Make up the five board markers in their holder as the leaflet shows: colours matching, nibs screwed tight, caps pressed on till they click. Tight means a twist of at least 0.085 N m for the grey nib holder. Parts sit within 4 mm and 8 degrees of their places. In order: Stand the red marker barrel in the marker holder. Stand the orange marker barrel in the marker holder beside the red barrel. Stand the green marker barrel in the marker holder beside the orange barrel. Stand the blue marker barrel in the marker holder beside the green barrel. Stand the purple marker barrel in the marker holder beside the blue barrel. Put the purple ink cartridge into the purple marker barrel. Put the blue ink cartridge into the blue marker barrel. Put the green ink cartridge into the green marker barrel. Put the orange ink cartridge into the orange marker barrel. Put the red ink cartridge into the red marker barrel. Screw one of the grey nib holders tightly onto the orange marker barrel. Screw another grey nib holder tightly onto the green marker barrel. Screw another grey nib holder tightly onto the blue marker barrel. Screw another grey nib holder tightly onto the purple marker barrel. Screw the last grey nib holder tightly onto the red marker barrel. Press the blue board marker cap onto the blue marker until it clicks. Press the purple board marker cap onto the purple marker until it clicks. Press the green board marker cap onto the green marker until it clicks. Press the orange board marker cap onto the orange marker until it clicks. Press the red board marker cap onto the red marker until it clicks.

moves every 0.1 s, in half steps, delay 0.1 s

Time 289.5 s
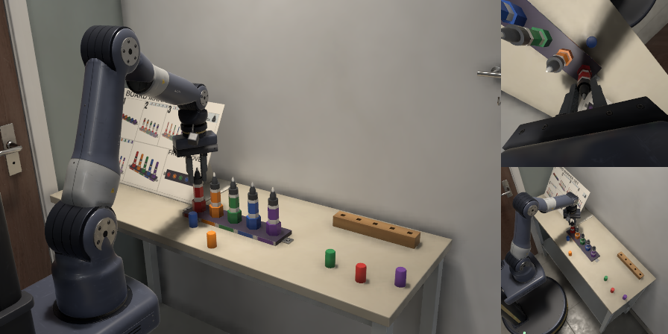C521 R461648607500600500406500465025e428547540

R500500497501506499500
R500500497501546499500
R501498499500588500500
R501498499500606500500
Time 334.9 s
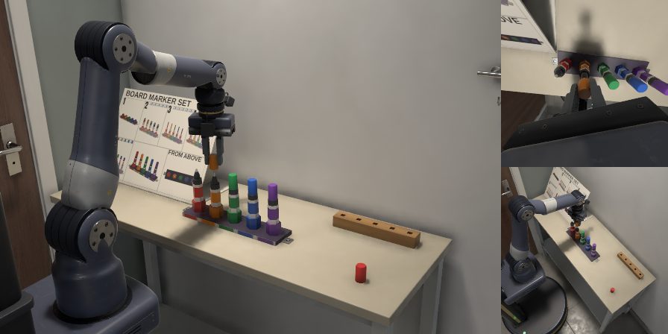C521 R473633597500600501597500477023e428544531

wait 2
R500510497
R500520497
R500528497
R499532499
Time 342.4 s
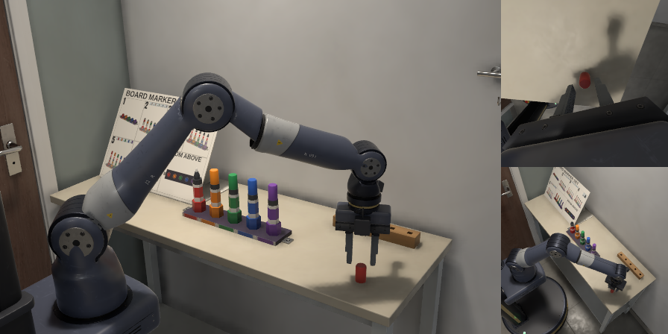C521 R555663516500600500597500477039e478568511

R499534501
R499528501
R497514500
R499504499
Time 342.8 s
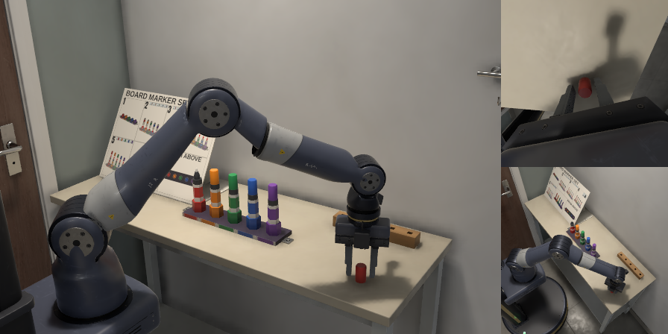C521 R555670517500600500597500477039e480570511

hold
R500498500500500500462
hold
hold
hold
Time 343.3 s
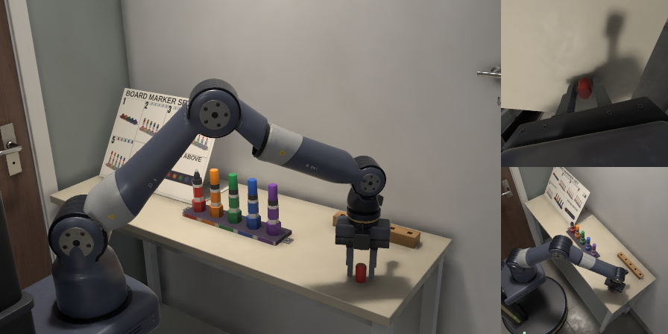C521 R555670517500600500597500477030e480571511

hold
hold
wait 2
R497482500
R496462502
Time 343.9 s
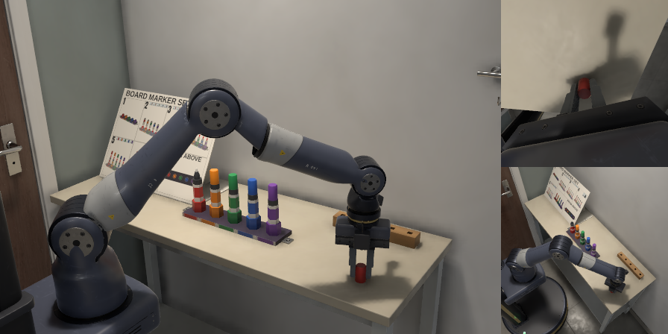C521 R555670517500600500597500477022e480571511

R489444509
R477438520
R459442536
R443452551500498500500
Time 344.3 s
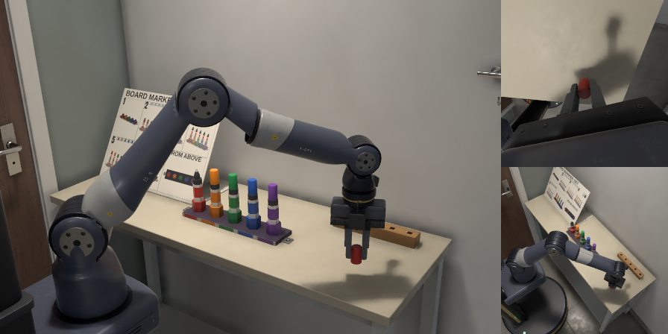C521 R552658520501600500597499477022e475565512

R431456564500496500500
R426456570
R424456569
R424456569501498501500
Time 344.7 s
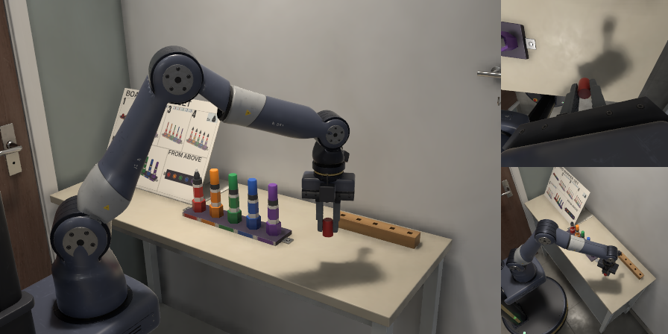C521 R537649534501600500598499479022e463555516

R424456569500496503500
R427458569499496501500
R426458570
R424456569501498501500
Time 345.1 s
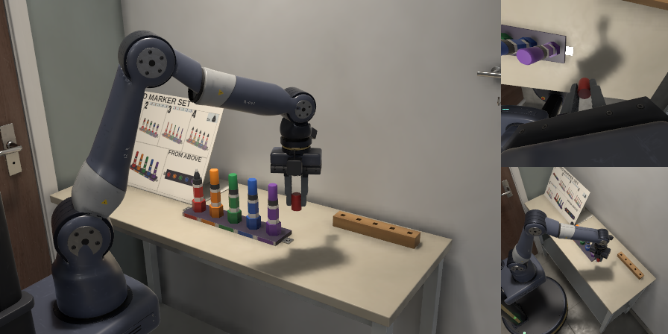C521 R521639549501600499598499481022e449548520

R425456567501496501500
R426456570
R427458569500498500500
R426456570501496501500
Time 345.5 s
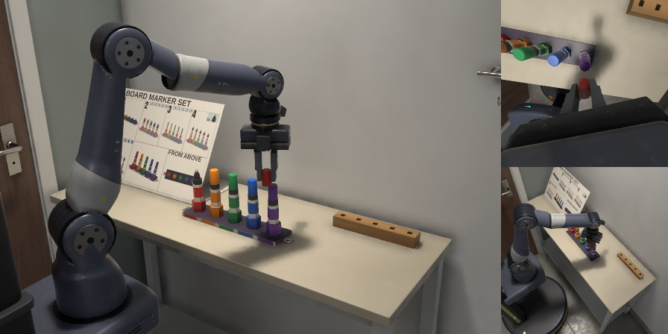C521 R505630565501600499599499483022e437544522

R427456569
R428458567501498501500
R427456569500498500500
R427456569500496500500
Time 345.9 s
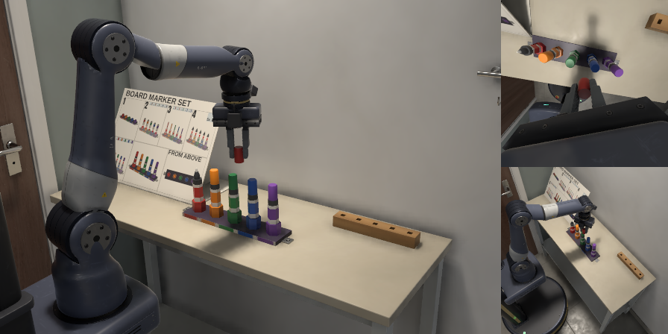C521 R488620580501600500599499485022e429542522

R426460570
R427466569500498503500
R432482566500498503500
R438502560501498501500
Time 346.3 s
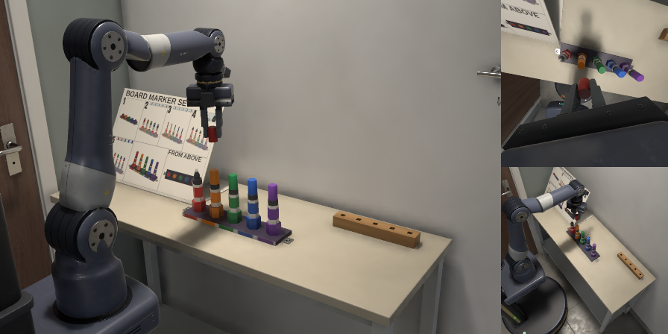C521 R472612596501600499599499487022e425542525

R447528549500498500500
R461550537500498500500
R474572525
R487582515
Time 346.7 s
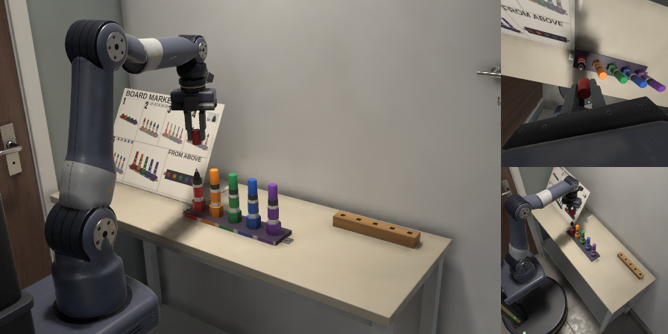C521 R461620606501600499599499489022e424543531

R495568506
R497546500
R500522497
hold
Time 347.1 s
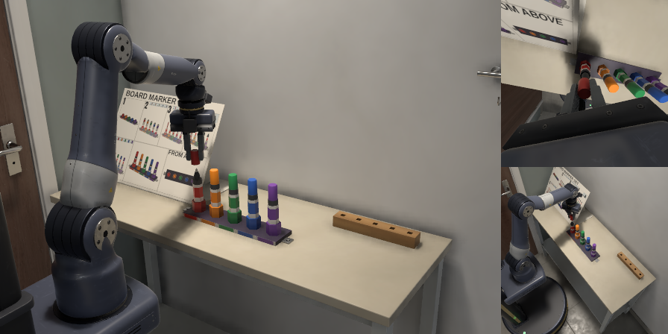C521 R460634607500600499599499489022e425545535

hold
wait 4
R503500497
hold
hold
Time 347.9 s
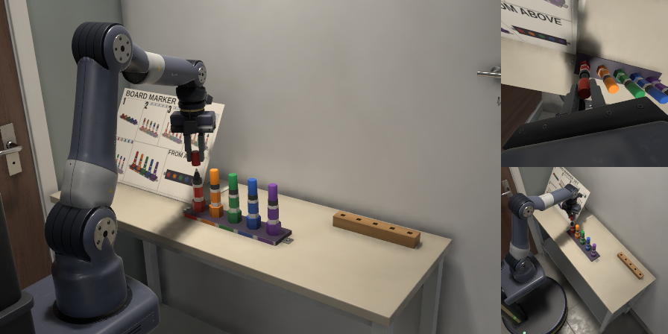C521 R461634607501600499599499489022e425545535

hold
R500508497
R501518496
R501526496
R500530497
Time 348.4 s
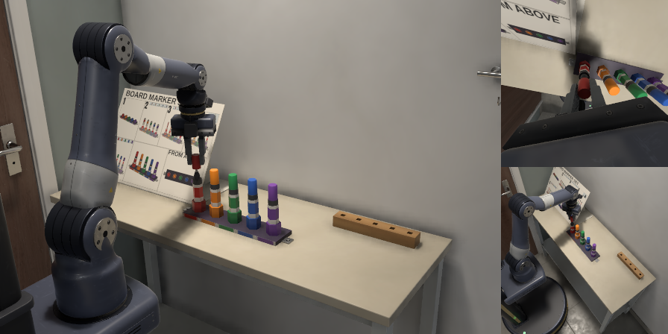C521 R461637607500600499599499489022e426545536

R501528499
R501524499
R501518499503500500500
R500512497
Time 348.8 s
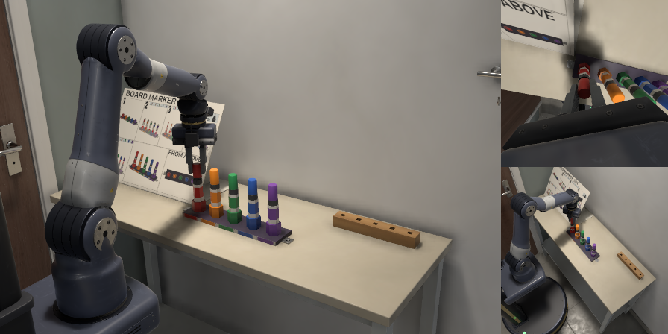C521 R461643607500600500599499489022e427546538

R499508499
R501510499
R501504499
R501500499
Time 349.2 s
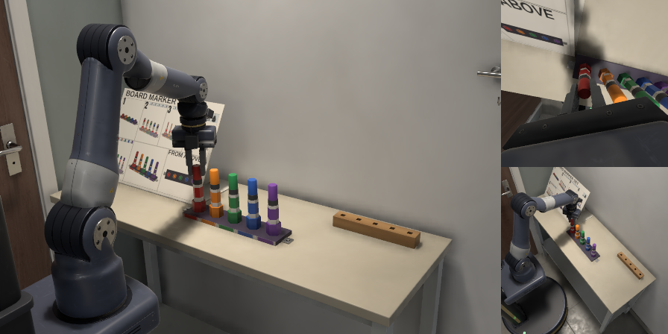C521 R461643607500600501599500489022e427546538

R501494499
R501488499
hold
hold
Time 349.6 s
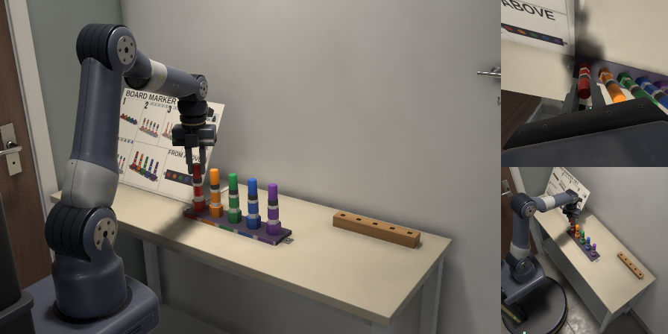C521 R461642607500600500599500489022e427546538

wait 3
R501504499
R501510499499500499516
R501510499
hold
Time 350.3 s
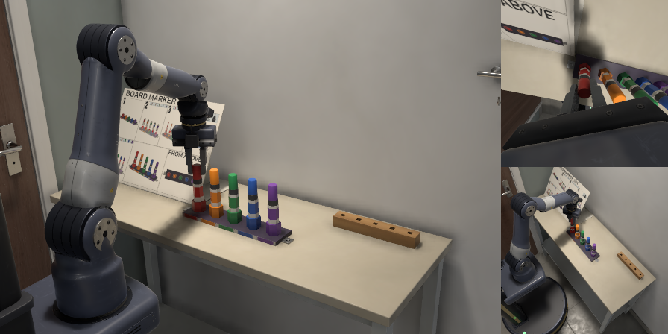C521 R461643607500600500599500489028e427546538

hold
hold
hold
R500482497
R500464497
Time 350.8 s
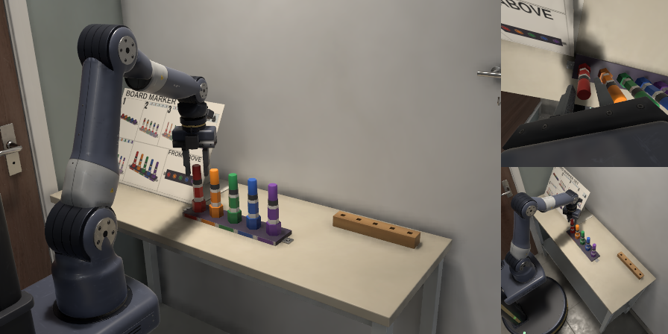C521 R461644607501600500599499489038e427546539

R498442496
R494426492501500501532
R483422477
R474430460500500500500
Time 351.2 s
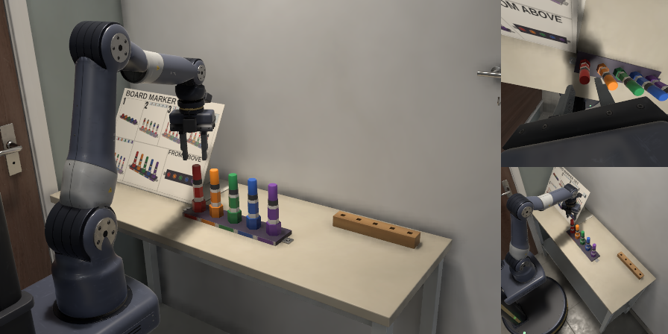C521 R460630605500600500599500489045e425544534

R463434448
R460438445
R467452454
R480472471
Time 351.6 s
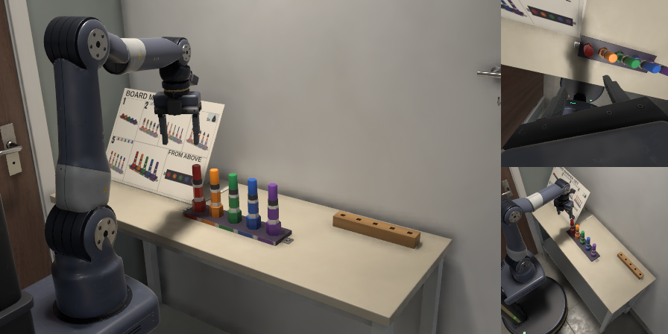C521 R452616595501600501599499489070e418540520

R491488486
hold
hold
hold
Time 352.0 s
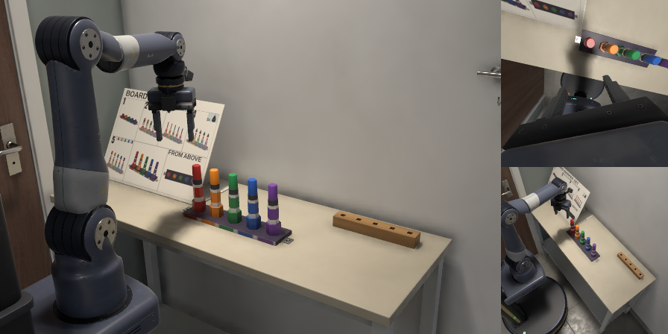C521 R450614592501600500599500489070e415539516

hold
hold
hold
hold
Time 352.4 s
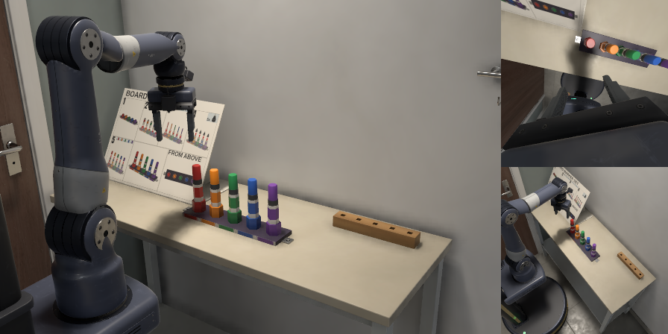C521 R450614592500600500599500489070e415539516

hold
hold
hold
hold
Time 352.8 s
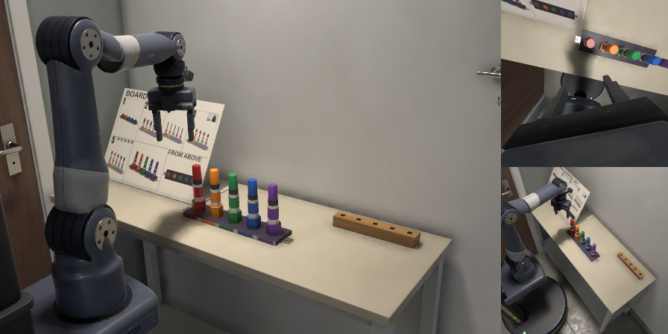C521 R450614592500600500599500489070e416539516

done
